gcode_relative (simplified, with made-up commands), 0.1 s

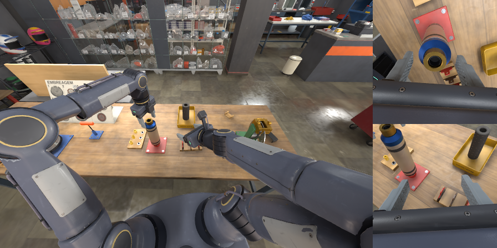R 392 -99 1048, 75 34 -57, 41 -91 0, 86. L 509 78 1037, 0 0 -100, 78 -63 0, 70. Base. Head -12 49. Camera 48 -17 1499, 64 -14 -75, -22 -98 0

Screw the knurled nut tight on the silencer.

G4 P0
